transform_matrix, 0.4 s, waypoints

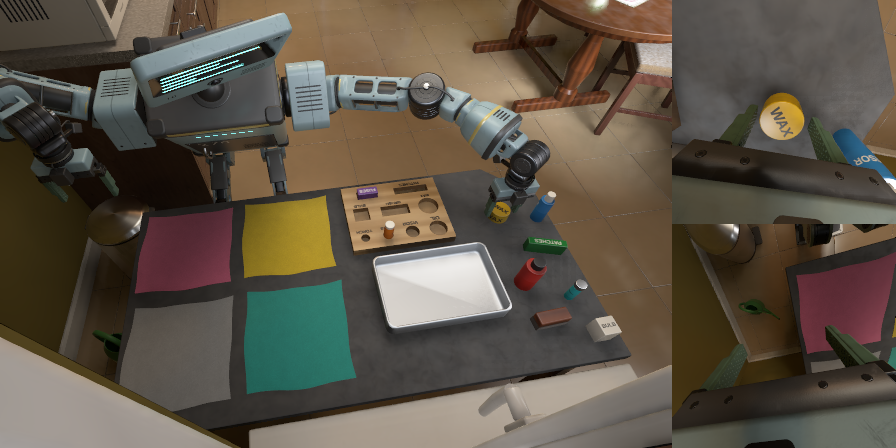R 369 -320 212, 0 0 -100, 0 100 0, 110. L 461 757 32, -1 0 -100, -1 100 0, 71. Base. Camera 1065 190 925, -58 8 -81, 16 99 -1
right matrix: -1.000 0.000 0.000 0.369 0.000 1.000 0.000 -0.320 0.000 0.000 -1.000 0.212; gripper: 0.110
left matrix: -1.000 -0.005 -0.007 0.461 -0.005 1.000 0.001 0.757 0.007 0.001 -1.000 0.032; gripper: 0.071
base: 0.000 0.000 0.000

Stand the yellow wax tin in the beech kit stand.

left matrix: -1.000 -0.006 -0.008 0.461 -0.006 1.000 0.001 0.757 0.008 0.001 -1.000 0.032; gripper: 0.065
